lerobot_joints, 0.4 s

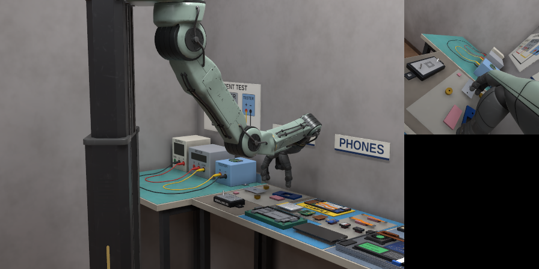R joints -43 33 66 41 -96 -84, 411 496 72, -3 5 -100, -67 74 6, 93, tips 19 0 149, 31 112 150, 8 113 150, -13 48 80. Torso joints 684. Base. Camera 185 -1596 578, -3 99 -16, 100 3 -1
{"j1.pos": -43.1, "j2.pos": 33.1, "j3.pos": 66.1, "j4.pos": 40.5, "j5.pos": -96.1, "j6.pos": -83.8, "grip.pos": 81, "thumb_x.pos": 19.5, "thumb_y.pos": 0.1, "thumb_z.pos": 148.9, "index_x.pos": 31.0, "index_y.pos": 112.5, "index_z.pos": 150.3, "middle_x.pos": 8.0, "middle_y.pos": 112.6, "middle_z.pos": 150.1, "ring_x.pos": -13.2, "ring_y.pos": 48.4, "ring_z.pos": 80.0, "t1.pos": 683.9, "forward.pos": 0.0, "left.pos": 0.0, "turn_left.pos": 0.0}

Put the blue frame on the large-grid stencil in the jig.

{"j1.pos": -42.8, "j2.pos": 35.4, "j3.pos": 61.2, "j4.pos": 40.3, "j5.pos": -94.5, "j6.pos": -87.2, "grip.pos": 100, "thumb_x.pos": 19.4, "thumb_y.pos": -10.9, "thumb_z.pos": 147.9, "index_x.pos": 31.1, "index_y.pos": 123.5, "index_z.pos": 150.3, "middle_x.pos": 8.0, "middle_y.pos": 123.6, "middle_z.pos": 150.1, "ring_x.pos": -13.2, "ring_y.pos": 48.4, "ring_z.pos": 80.1, "t1.pos": 683.8, "forward.pos": 0.0, "left.pos": 0.0, "turn_left.pos": 0.0}
